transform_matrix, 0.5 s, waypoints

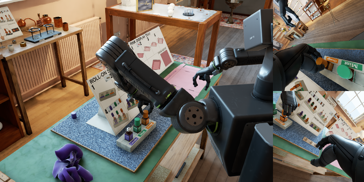R 492 3 1071, 0 0 -100, 77 64 0, 41, tips 12 13 105, 20 66 106, 6 67 106, -8 34 55, -18 33 50. L 443 284 975, 0 0 -100, -16 99 0, 18, tips 13 -24 104, 20 -55 105, 5 -54 105, -9 -35 48, -18 -35 43. Base. Camera -500 443 1678, 85 -10 -52, -12 -99 0
right matrix: -0.638 0.770 -0.002 0.492 0.770 0.638 -0.002 0.003 -0.001 -0.003 -1.000 1.071; gripper: 0.041; thumb: 0.012 0.013 0.105; index: 0.020 0.066 0.106; middle: 0.006 0.067 0.106; ring: -0.008 0.034 0.055; little: -0.018 0.033 0.050
left matrix: -0.987 -0.161 0.003 0.443 -0.161 0.987 0.000 0.284 -0.003 -0.001 -1.000 0.975; gripper: 0.018; thumb: 0.013 -0.024 0.104; index: 0.020 -0.055 0.105; middle: 0.005 -0.054 0.105; ring: -0.009 -0.035 0.048; little: -0.018 -0.035 0.043
base: 0.000 0.000 0.000

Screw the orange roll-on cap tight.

right matrix: -0.638 0.770 -0.002 0.492 0.770 0.638 -0.002 0.003 0.000 -0.003 -1.000 1.071; gripper: 0.042
left matrix: -0.999 0.044 0.002 0.443 0.044 0.999 -0.002 0.285 -0.002 -0.002 -1.000 0.975; gripper: 0.022; thumb: 0.014 -0.022 0.104; index: 0.020 -0.057 0.105; middle: 0.005 -0.056 0.105; little: -0.018 -0.034 0.044
